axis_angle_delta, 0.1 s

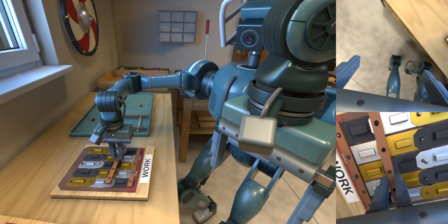R 493 -150 49, -1 0 -100, 80 -60 -1, 13. L 415 243 250, 0 0 -100, 0 -100 0, 110. Base. Camera 613 307 455, -52 -72 -46, -82 58 2

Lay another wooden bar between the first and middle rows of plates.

right position: -0.1 0.0 -0.9; gripper: 0.0
left position: 0.0 0.0 0.0
base: 0.0 0.0 0.0
